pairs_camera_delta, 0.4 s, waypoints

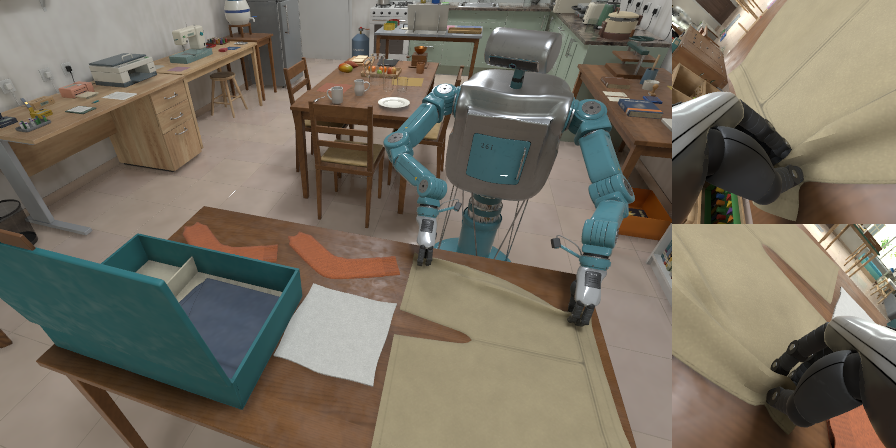R 274 111 1131, 2 80 59, -31 57 -76, 0, tips 16 43 122, 26 55 124, 4 57 125. L 612 237 947, 2 80 59, 31 -57 76, 2, tips 16 -41 122, 19 -58 124, 4 -57 125. Base. Camera 1592, -2 -80 -60

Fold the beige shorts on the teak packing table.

R: position x=+3 y=-23 z=-2 rotation rx=+0.8 ry=+0.5 rz=+0.1 thumb thumb_x=+3 thumb_y=+23 thumb_z=-11 index index_x=-6 index_y=-17 index_z=-8 middle middle_x=+0 middle_y=-9 middle_z=-4 | L: position x=+5 y=-22 z=+0 rotation rx=+0.6 ry=+0.3 rz=-0.6 grip=-1 thumb thumb_x=+3 thumb_y=-25 thumb_z=-12 index index_x=+1 index_y=+18 index_z=-8 middle middle_x=+1 middle_y=+10 middle_z=-5 | base forward=+0 left=+0 turn_left=+0.0
